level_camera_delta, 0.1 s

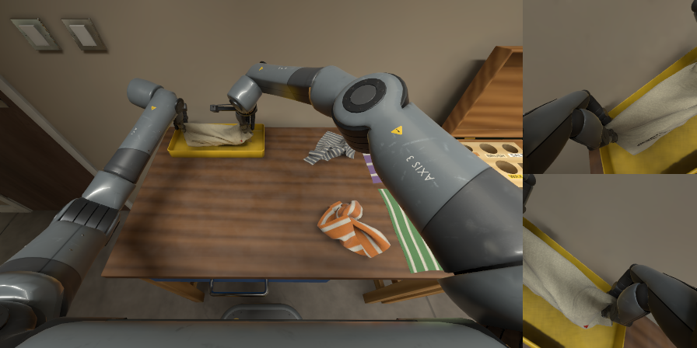R -63 487 602, 1 100 1, -1 -1 100, 0, tips 15 37 124, 24 50 125, 6 51 125, -13 47 121. L -292 488 605, 1 100 0, 0 0 -100, 0, tips 15 -39 124, 24 -51 125, 6 -47 125, -13 -48 121. Base. Head 0 52. Camera 1416, 0 79 62, 100 0 0

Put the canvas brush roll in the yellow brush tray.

R500504507500500500500t505531486i498481491m500491495r500500500 L500505506500500500500t505469486i498520491m500508495r500500500 B500500500 E501500
